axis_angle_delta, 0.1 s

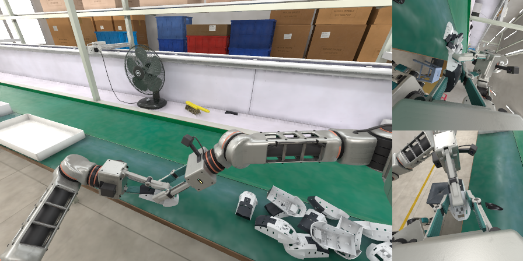R 563 -69 161, 33 71 -62, 91 -42 0, 51. L 562 -70 159, -39 -89 -23, -8 -22 97, 15. Camera 167 -32 582, 82 -30 -49, -35 -94 0

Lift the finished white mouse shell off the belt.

right position: 0.0 0.0 0.0; rotation: 0.21 0.98 0.03 0.1; gripper: 8.6
left position: 0.0 0.0 0.0; rotation: 0.07 -0.93 0.35 0.2; gripper: 0.0
